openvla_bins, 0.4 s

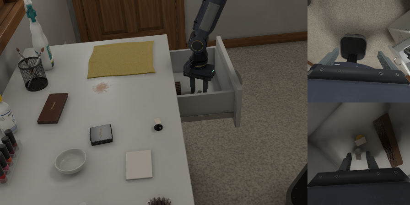R 181 -46 1454, 9 80 60, -88 -22 41, 40. L 440 -110 787, 9 80 60, -73 -35 58, 110. Camera 1473, -9 -80 -60

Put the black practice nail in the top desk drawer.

122 72 85 127 113 117 93 128 128 128 128 128 128 255
